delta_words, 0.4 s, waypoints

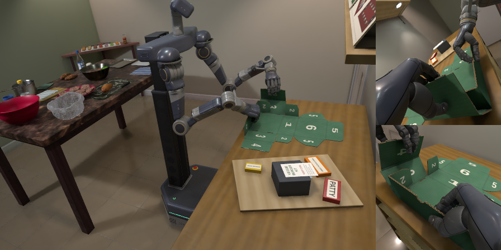R 283 702 1300, 15 86 49, 99 -9 -13, 0, tips 21 36 123, 21 49 125, 5 44 123, -11 42 119, -28 49 110. L 407 630 1423, -7 88 -47, 14 47 87, 40, tips 11 -15 124, 21 -70 126, 4 -71 125, -12 -69 122, -26 -77 109. Base. Camera 752, -5 48 87, 99 11 0

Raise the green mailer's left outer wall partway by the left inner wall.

R left 1 down 12 away 2 tipleft 1t500535481i497479489m500493496r500500500l500500500 L left 6 near 17 tipaway 2 close 21t504487499i500504499m500501500r500503500l499500500 B500500500
